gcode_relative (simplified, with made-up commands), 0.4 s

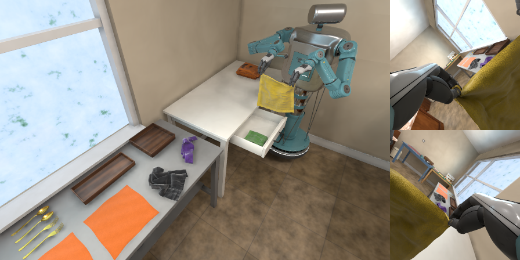R 554 -40 1123, 39 4 -92, 92 9 39, 0, tips 18 45 122, 21 56 126, 4 51 123. L 532 194 1122, 39 3 -92, -92 -9 -39, 0, tips 16 -48 121, 22 -54 125, 4 -53 124. Base. Camera 1660 834 1759, -40 -65 -65, -83 55 -4

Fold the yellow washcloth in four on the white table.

T1 G91 G1 X22.9 Y-29.0 Z-3.1 A-0.1 B0.0 C1.2 S0.0
T2 G91 G1 X15.0 Y-30.5 Z-2.8 A-5.3 B-0.9 C-1.3 S0.0
